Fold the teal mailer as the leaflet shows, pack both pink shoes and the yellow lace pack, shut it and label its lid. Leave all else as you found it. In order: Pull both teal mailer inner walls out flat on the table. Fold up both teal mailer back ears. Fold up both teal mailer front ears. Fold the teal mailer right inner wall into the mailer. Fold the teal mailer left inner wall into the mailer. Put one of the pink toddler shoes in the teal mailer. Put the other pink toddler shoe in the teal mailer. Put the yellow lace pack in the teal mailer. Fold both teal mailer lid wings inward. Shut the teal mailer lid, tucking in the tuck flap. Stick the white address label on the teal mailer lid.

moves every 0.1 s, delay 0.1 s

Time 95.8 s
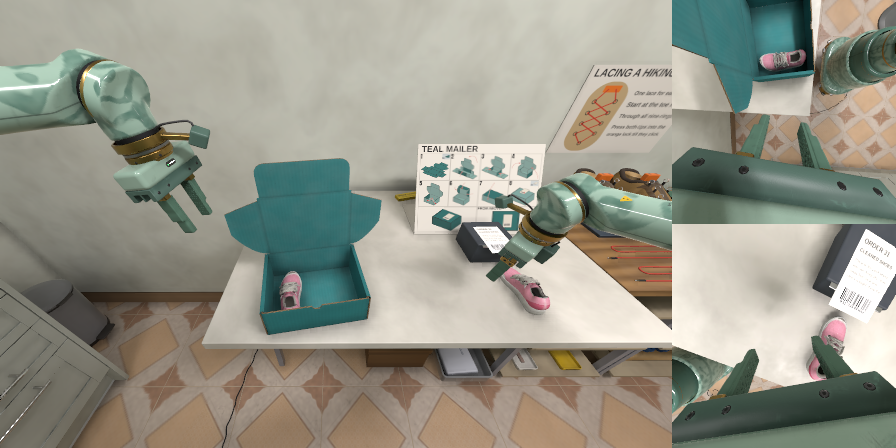C538 R603612346498598518587493550074e627545267 L436571338517598503482506402040e385517277 E500538

R560500501499535506500
R538500500499522503500
R513500500
R500499501
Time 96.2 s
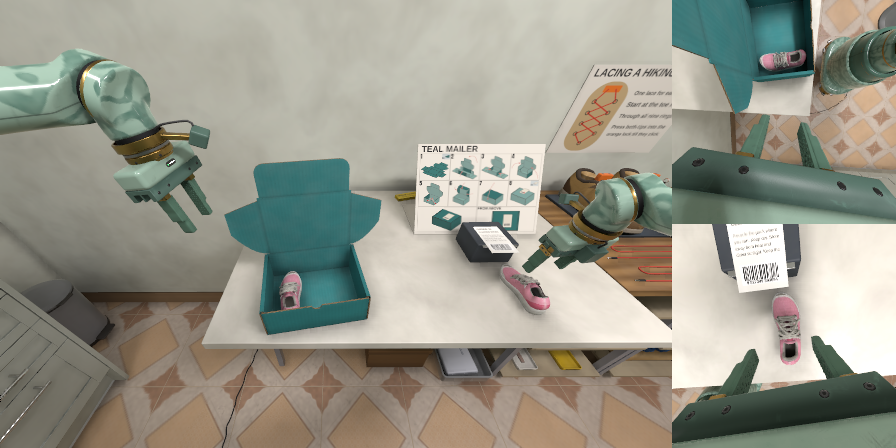C538 R623612346498599517599500510074e628546265 L436571338517598503482506402040e385517277 E500538

hold
R500502500500501500500
R502515500500505500500
R504527500500508500500
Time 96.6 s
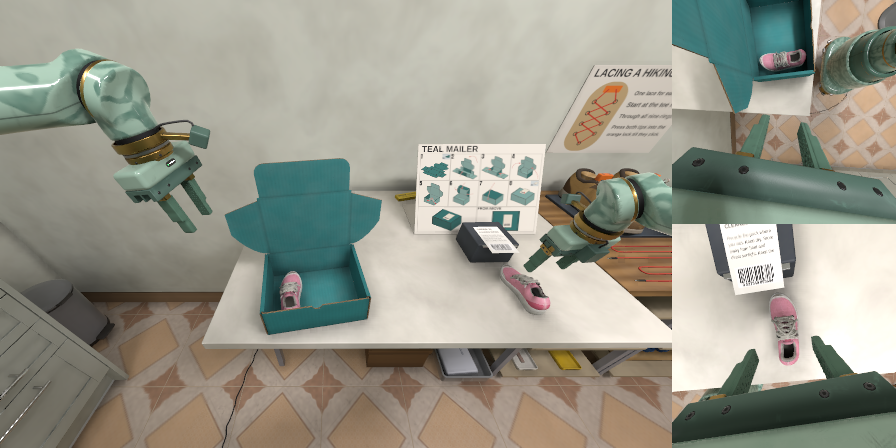C538 R624613346498599517600500509074e628547266 L436571338517598503482506402040e385517277 E500538

R504531501500508500500
R504529501501507500500e496507507
R502526502e496507506
R501523503
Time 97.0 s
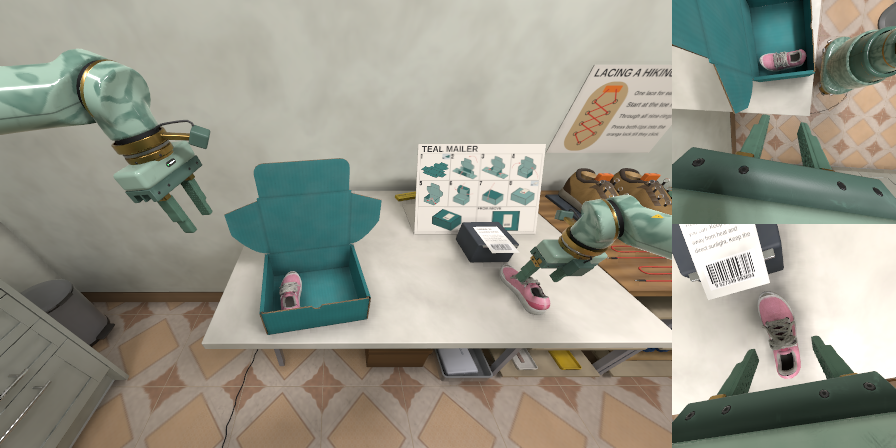C538 R625626347500599517600500498074e626551269 L436571338517598503482506402040e385517277 E500538

R500522503
R500519504
R500512502
hold
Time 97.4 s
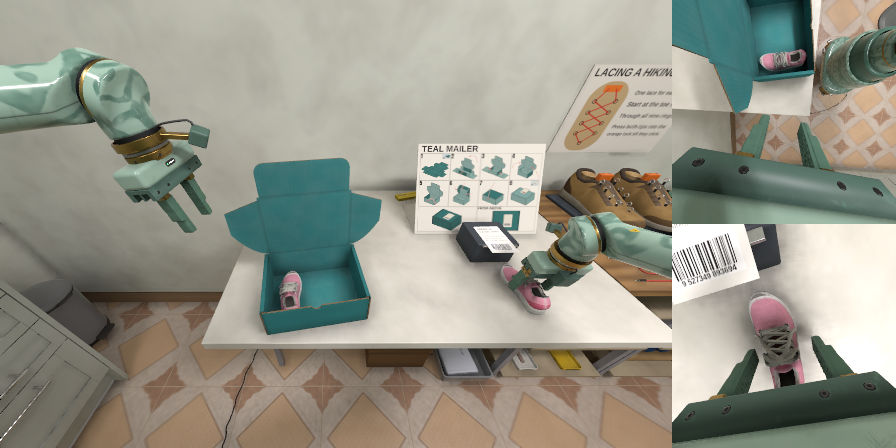C538 R625635348500599517600500498074e624554271 L436570338517598503482506402040e385517277 E500538

hold
R501499499500500500460
R501499499500500500460
R500500500500501500460
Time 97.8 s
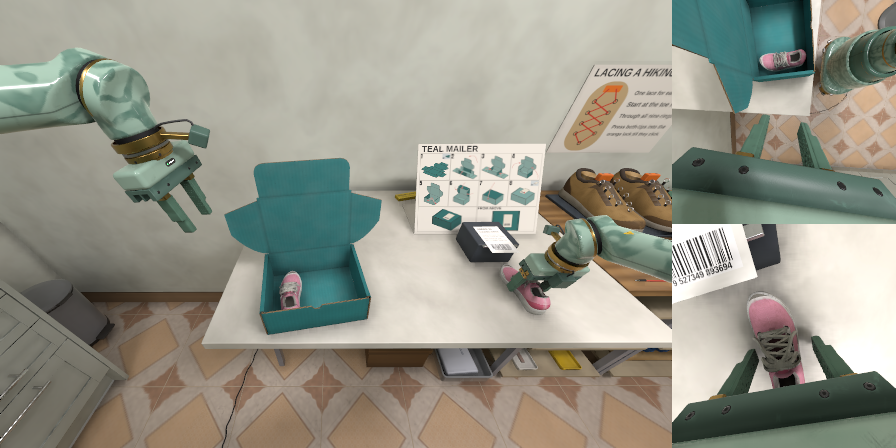C538 R625635348500598517600500498055e624554271 L436570338517598503482506402040e385517277 E500538

R500500500500501500490
R499500500500500500490
R500500500500500500490
hold
R500500499
hold
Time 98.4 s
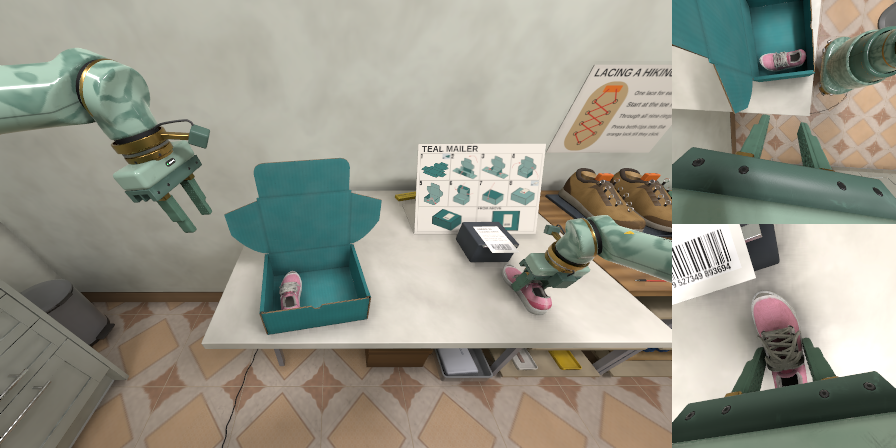C538 R625635348500598517600500497050e624554271 L436570338517598503482506402040e385517277 E500538

hold
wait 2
R500485489
R499468479
R496456477
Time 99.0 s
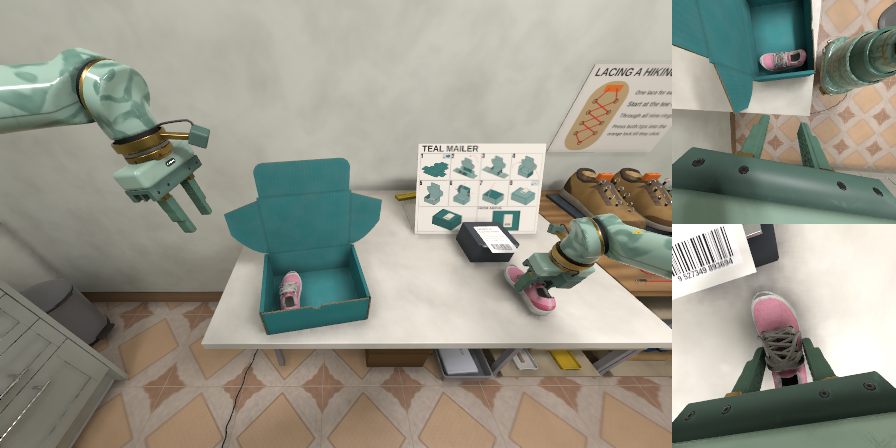C538 R625629344501598518600500497050e628551265 L436570338517598503482506402040e385517276 E500538

R492453481
R484456487499499500500
R475462492
R461474497500498500500
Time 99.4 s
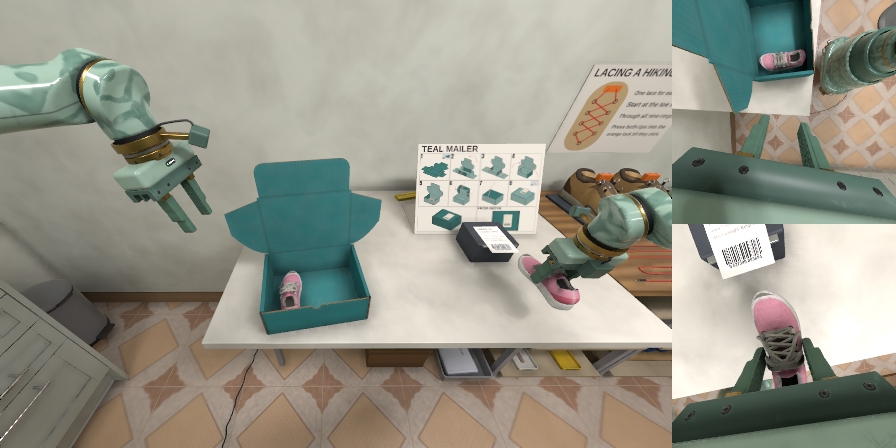C538 R619611338501598517600500498050e632545258 L436570338517598503482506402040e385517277 E500538

R449486501500498500500
R441495504500497500500
R439498505500497501500e486496526
R438499505500497501500
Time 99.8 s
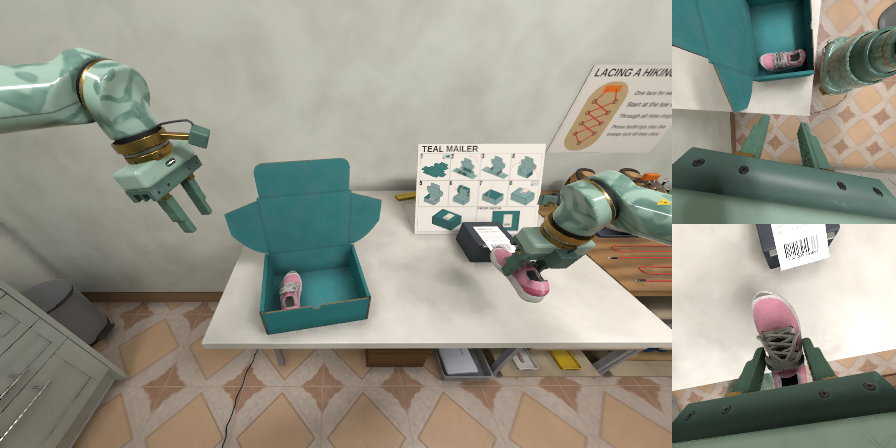C538 R595608340500598517600499502050e628544266 L436571338517598503482506402040e385517277 E500538

R438499505500497500500
R438500504500497500500
R438499505500497501500
R438499505500497501500
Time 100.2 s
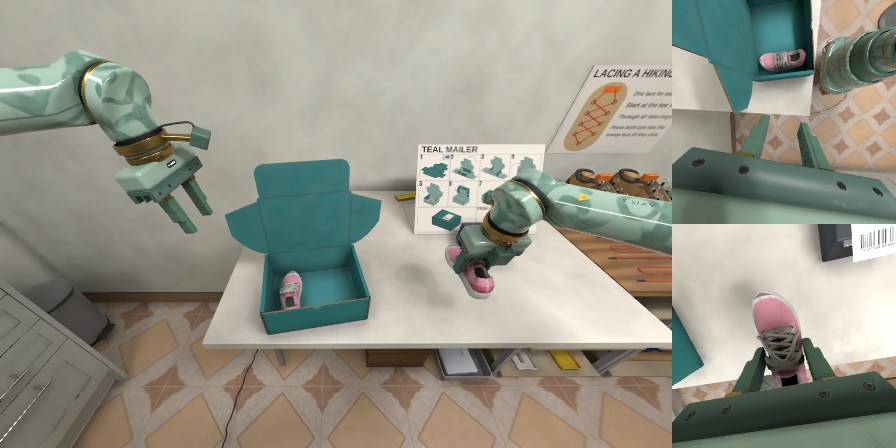C538 R569608342500599517600499506050e618544280 L436571338517598503482506402040e385517277 E500538

R438499505500497500500
R438499505500497500500
R438499505500497501500e460498529
R439499504501497501500
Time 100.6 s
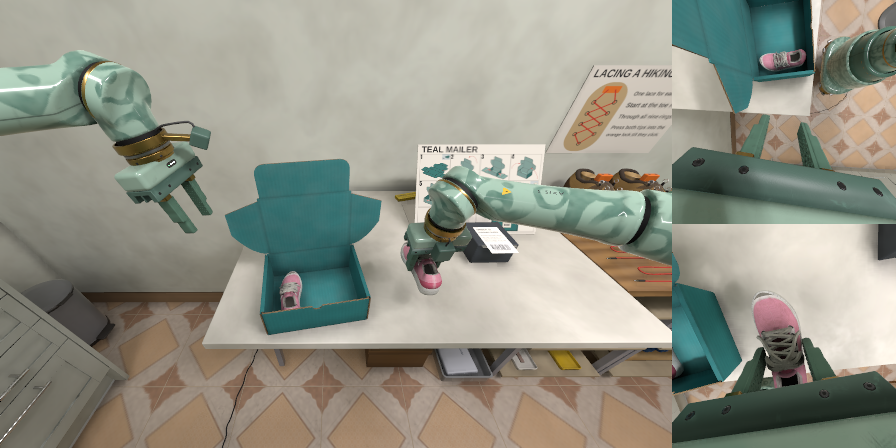C538 R542609344499599516599500510050e602544294 L436571338517598503482506402040e385517277 E500538

R439498504501497500500
R439499505500497500500
R438499505500497501500
R438499505501497501500
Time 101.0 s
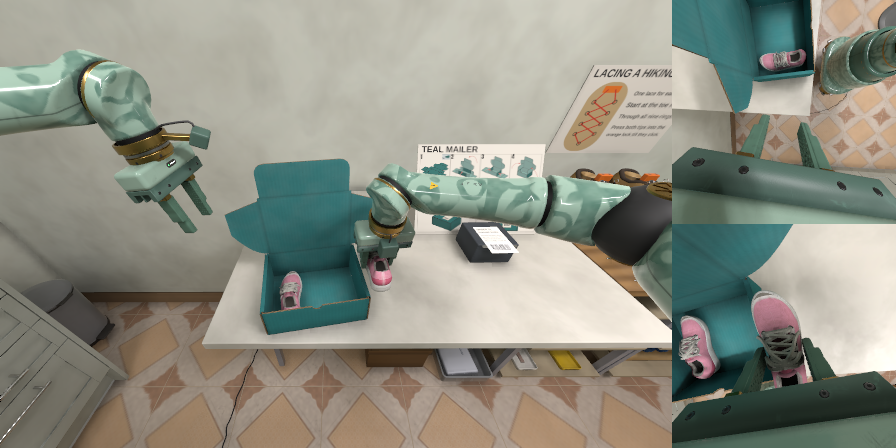C538 R516608347498599516599500514050e580544303 L437571338517598503482506402040e385517277 E500538

R443499505501497500500
R465499503
R487499500
hold
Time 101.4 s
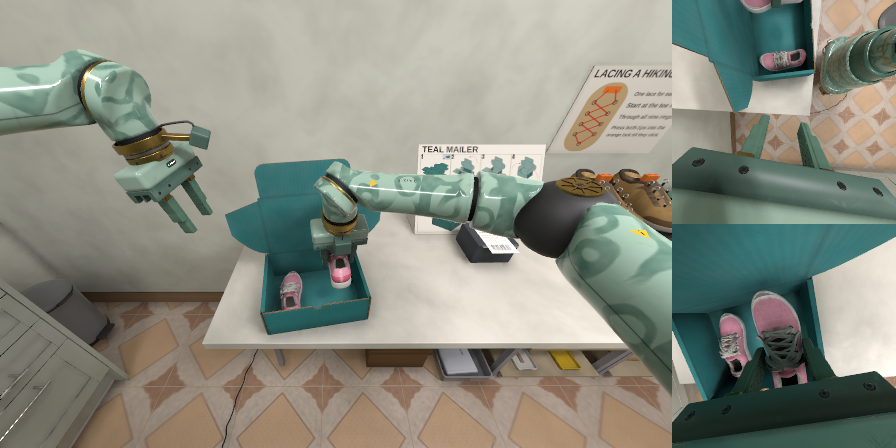C538 R500608348498599517599499517050e566545306 L437571338517598503482506402040e385517277 E500538

hold
R501499500
hold
R501499500
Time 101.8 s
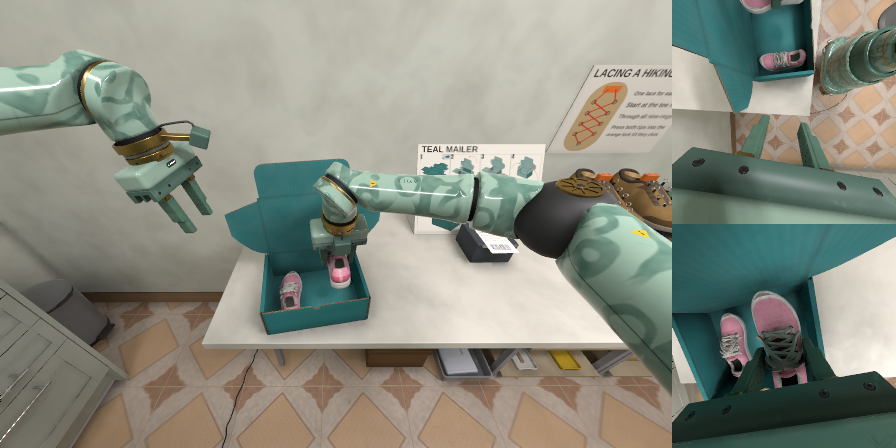C538 R500608348498599517599499517050e566545306 L437571338517598503482506402040e385517277 E500538

R502499500
hold
hold
hold
R500516500
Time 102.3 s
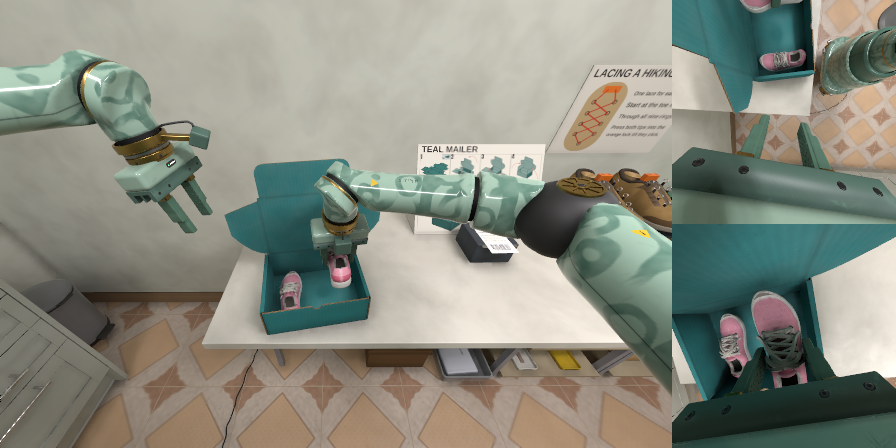C538 R501608348498599517599499517050e566545306 L436571338517598503482506402040e385517277 E500538

R500532501
R500540502
R499538502
R500533500
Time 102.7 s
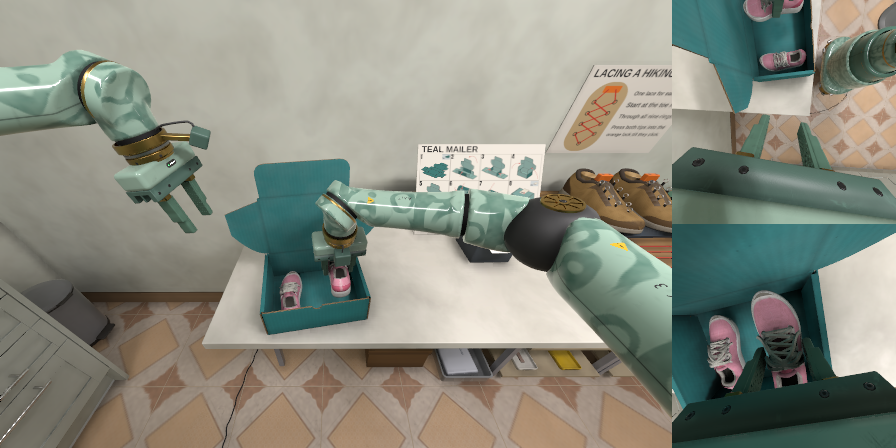C538 R500622349498599516599499517050e564554305 L436571338517598503482506402040e385517277 E500538

R500527500
R500522500
R500518500501500501514
R500509500
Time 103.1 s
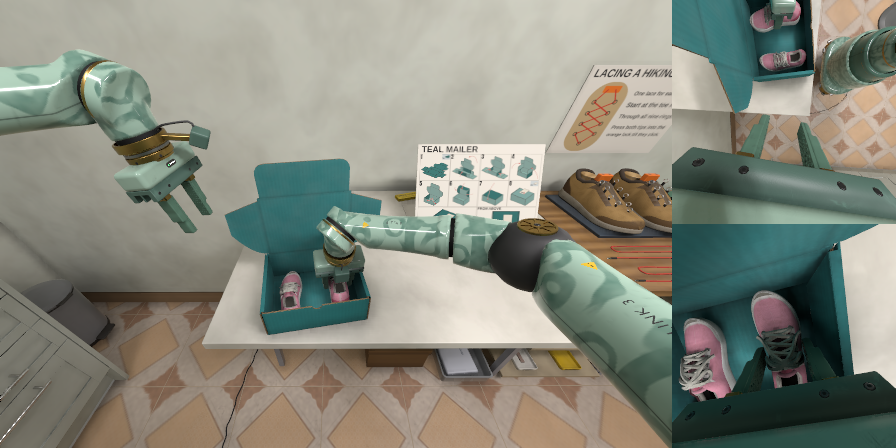C538 R500633349498599517599500517050e562560304 L436571338517598503482506402040e385517277 E500538

R500503499500500500500
R500499499
R500495499
R501476497
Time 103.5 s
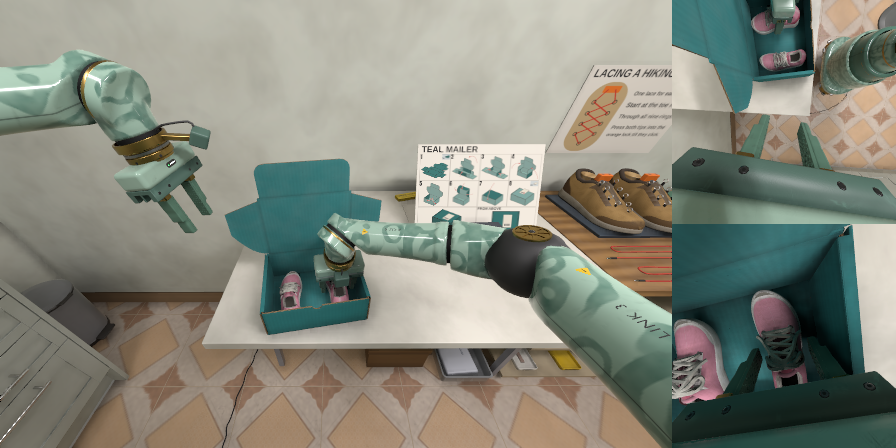C538 R500635349497599517599500517064e562560304 L437571338517598503482506402040e385517277 E500538

R502456494
R504446492
R509447492499498500492
R526459492497491497500
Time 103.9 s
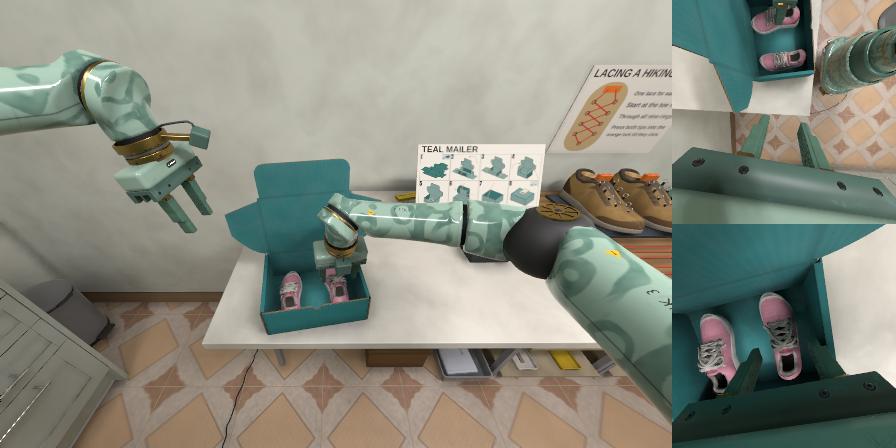C538 R501617347497598517599500517060e568548305 L437571338517598503482506402040e385517277 E500538

R544471493495483494500
R556478493494478493500
R561480492494477494500
R563482491494478494500
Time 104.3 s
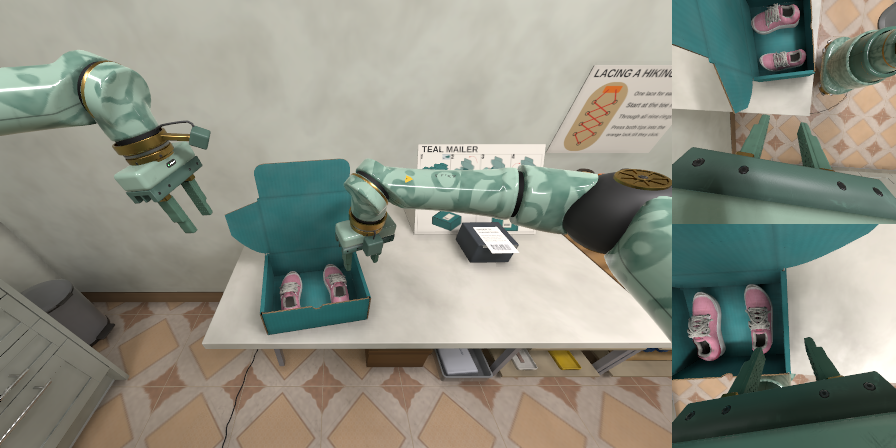C538 R520605344501599511591495541056e585538301 L436571338517598503482506402040e385517277 E500538

R563484491494480494500
R562487490494484495500
R563489490495487496500
R563491489496489497500
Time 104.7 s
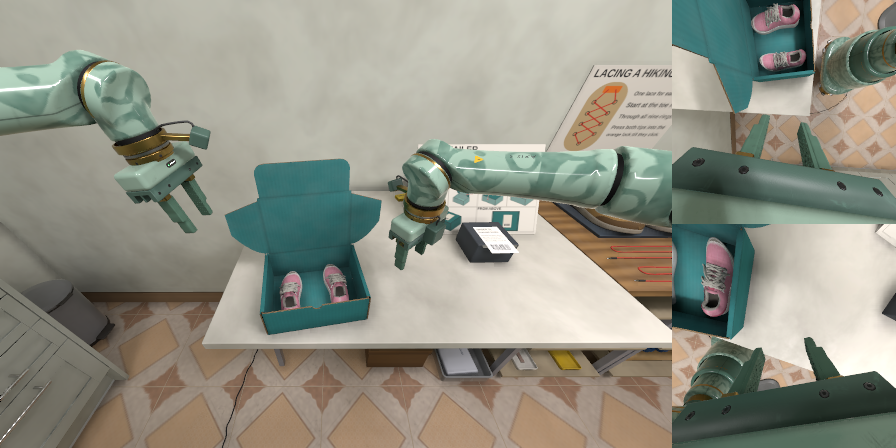C538 R546599340505600505576493564056e602532292 L436571338517598503482506402040e385517277 E500538

R563491489496490498500
R563492488496490498500
R564492488496490498500
R563492488496490497500
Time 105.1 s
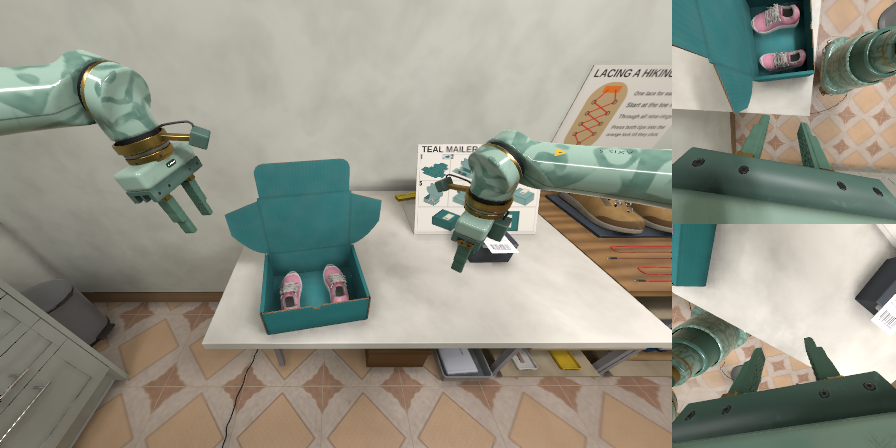C538 R573595336507600501565495576056e617530279 L436571338517598503482506402040e385517277 E500538

R564492488496490497500
R563492489496490497500
R564493489496490498500
R564493489496490498500
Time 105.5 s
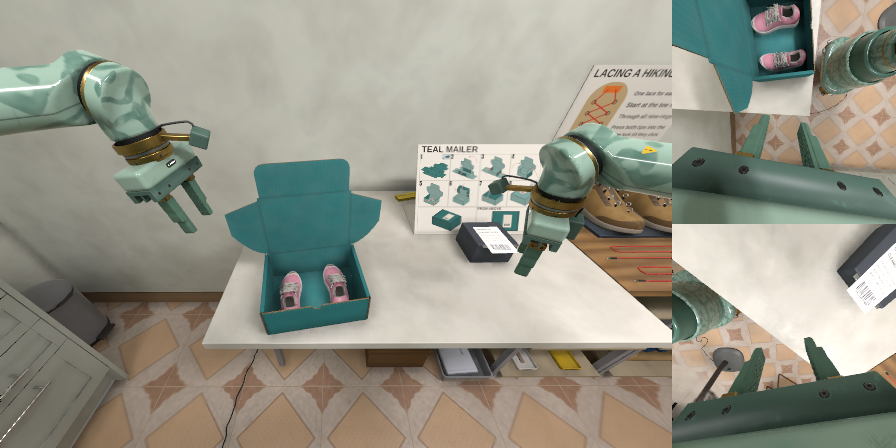C538 R599592331510599497553498585056e626529267 L436571338517598503482506402040e385517277 E500538

R559493489496490497500
R538495492
R514498496499498499500
R502499499
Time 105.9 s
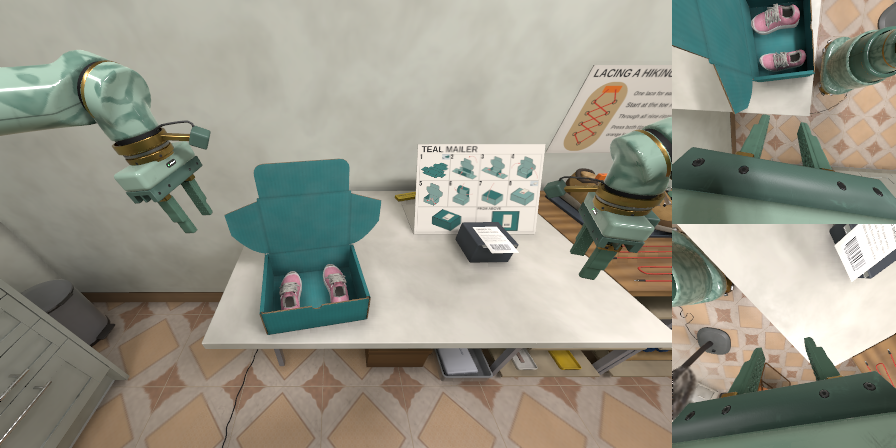C538 R618590328512599494544500590056e629530261 L436571338517598503482506402040e385517277 E500538

R500499500
hold
B501500503
B504499507
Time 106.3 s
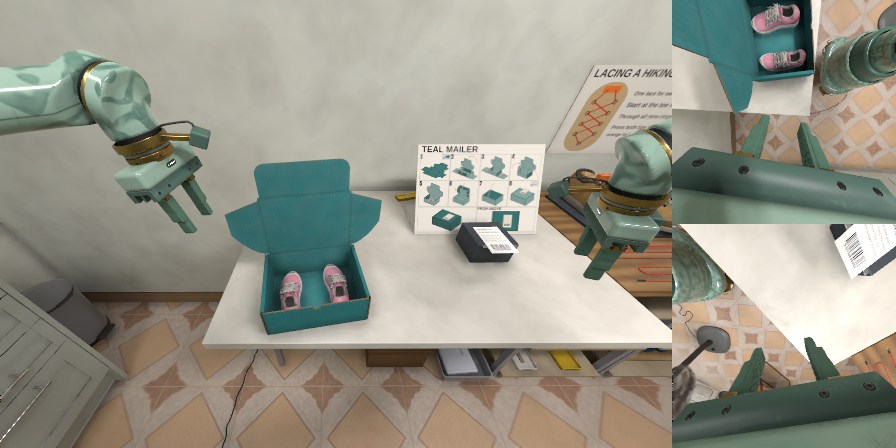C538 R619590328512599494544500590056e629530261 L436571338517598503482506402040e385517277 E500538

B507499513
B510499518
B512499523
B515498528
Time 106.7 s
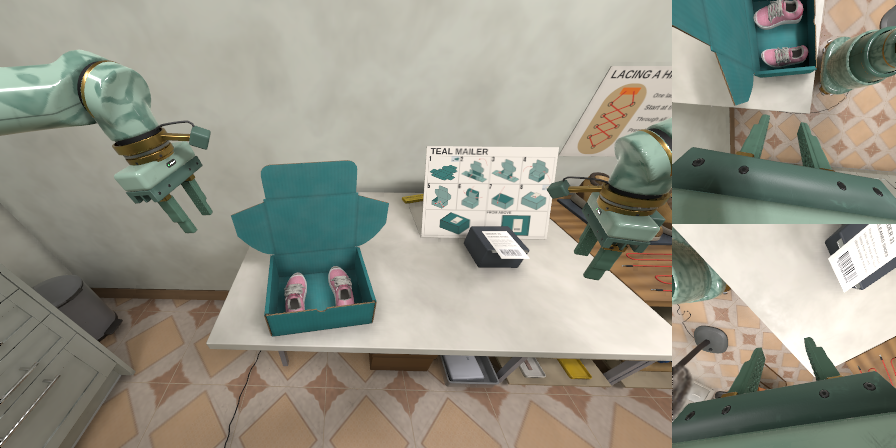C538 R619589328512599494544500590056e629530263 L436571338517598503482506402040e384517277 E500538

B517498533
B520498537
B522498540
B524498544
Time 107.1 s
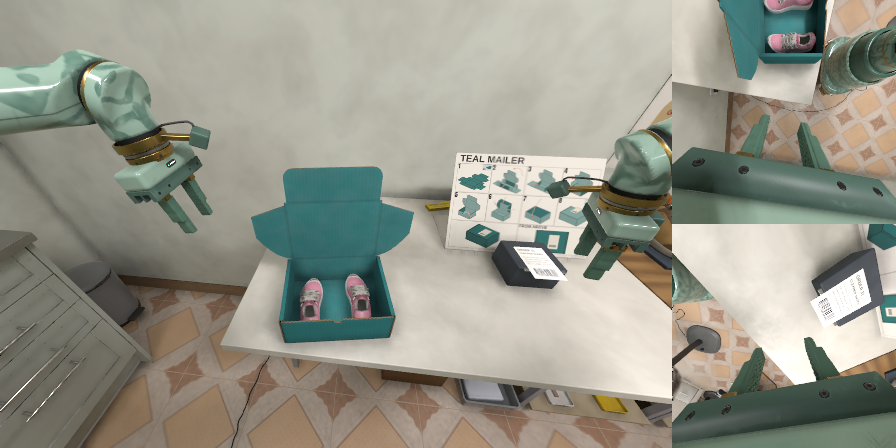C538 R619589328512599494544500590056e628530264 L436571338517598503482506402040e384517277 E500538

B525498547
B526498549
B527497550
B528497551
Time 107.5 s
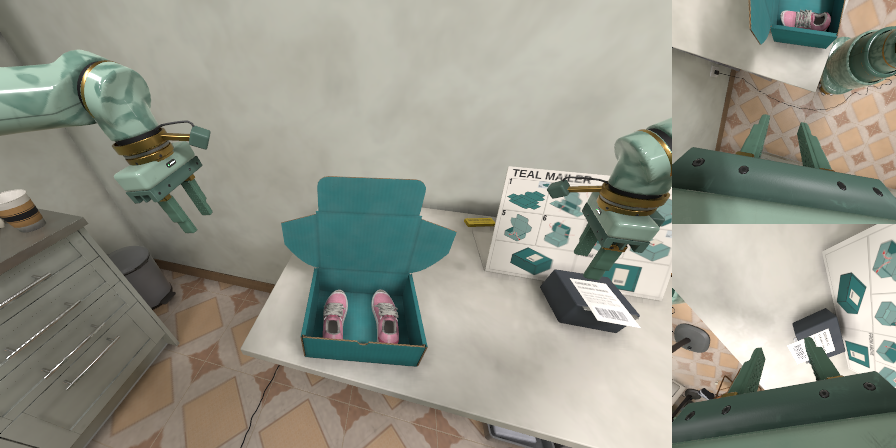C538 R619589328512599494544500590056e628530265 L436571338517598503482506402040e384517276 E500538

B528498552
B528498552
B528497551
B527497550
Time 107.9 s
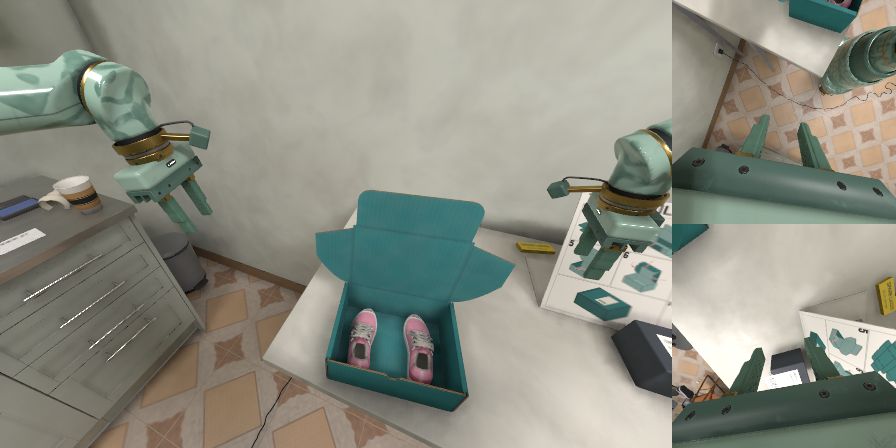C538 R619589328512599494544500590056e628530265 L437571338517598503482506402040e384517276 E500538

B526498548
B525498546
B523498543
B521498540
